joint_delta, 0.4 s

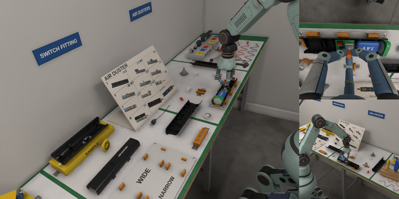R joints 13 16 112 4 42 -91, 407 -99 884, 0 1 -100, 26 97 1, 7, tips 0 -13 146, 10 6 146, -10 6 146. Torso joints 202. Base. Camera -105 837 1498, 65 -52 -55, -68 -72 -12

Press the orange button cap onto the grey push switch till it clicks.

R499501503496493504504t500520489i475486481m523484482 B500500500
